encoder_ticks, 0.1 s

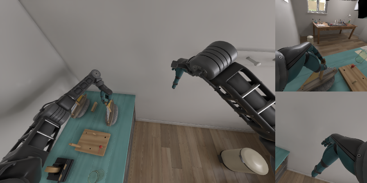R joints 87 26 -65 95 -124 85 -124, 608 -22 531, 9 12 -99, 98 15 10, 96, tips 15 -12 123, 21 106 124, 4 106 125, -13 107 122. L joints 49 46 -44 52 104 -109 -65, 475 388 230, -59 -11 -80, -18 98 0, 4, tips 20 -31 125, 19 -59 125, 5 -40 64, -10 -38 59. Torso joints 599. Base. Camera 229 27 855, 56 22 -80, 37 -93 0
3036,2339,1311,3130,634,3018,637,96,15,-12,123,21,106,124,4,106,125,-13,107,122,2608,2570,1544,2639,3236,808,1309,4,20,-31,125,19,-59,125,5,-40,64,-10,-38,59,599,0,0,2048

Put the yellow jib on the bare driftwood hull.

3036,2339,1311,3130,634,3018,636,96,15,-12,123,21,106,124,4,106,125,-13,107,122,2606,2567,1543,2629,3232,810,1300,0,20,-44,122,20,-48,121,5,-41,64,-10,-38,59,599,0,0,2048
